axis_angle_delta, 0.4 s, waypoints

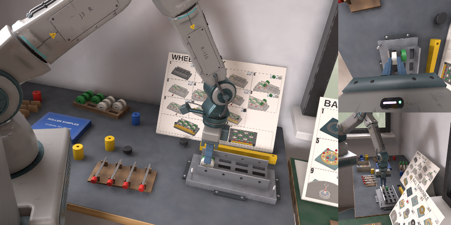R 175 -511 78, 0 0 -100, 91 -42 0, 13. Base. Camera -526 -219 648, 85 -20 -50, -19 -98 7

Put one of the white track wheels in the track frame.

position: 0.0 0.0 -0.7; gripper: 0.6
base: 0.0 0.0 0.0
